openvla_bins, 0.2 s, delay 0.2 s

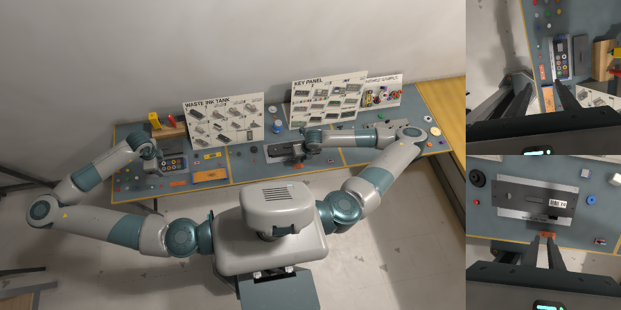R 354 29 1260, 1 38 93, 99 -15 5, 20. L -324 55 1064, 1 38 93, -16 -91 37, 60. Base. Camera 1265, -1 -38 -92

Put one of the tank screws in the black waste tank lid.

128 134 143 128 128 126 40 128 128 128 128 128 128 120 128 128 128
